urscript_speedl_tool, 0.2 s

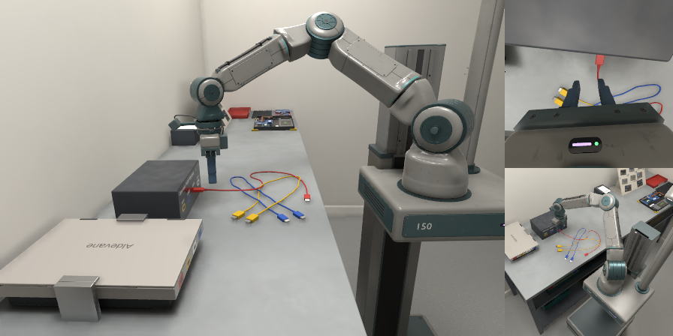R -116 310 839, 0 100 -1, -13 1 99, 34. Base. Camera 398, -1 33 95, 100 3 0

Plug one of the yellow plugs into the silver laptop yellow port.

speedl(in_tool([-0.156, -0.184, 0.001, 0.00, 0.00, -1.41]), a=5)
rq_move(177)
set_base([0.000, 0.000, 0.00])
